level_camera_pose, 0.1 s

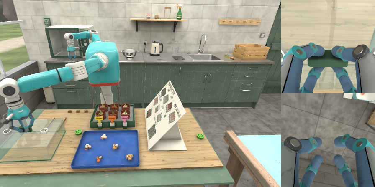R -714 446 1724, 0 100 0, -41 1 -91, 30, tips 0 -22 123, 22 0 124, 0 22 123, -22 0 123. L -543 508 623, 1 100 0, -65 1 -76, 18, tips 0 17 122, 17 0 122, 0 -15 122, -15 0 122. Base. Camera 692, 1 45 90, 100 -2 0
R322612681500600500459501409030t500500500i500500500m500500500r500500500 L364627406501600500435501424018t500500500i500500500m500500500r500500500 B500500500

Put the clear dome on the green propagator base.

R321612681500600500459501409030r501500500 L364627406501600500435501424003t500489494i482500490m500517490r517500490 B485499506
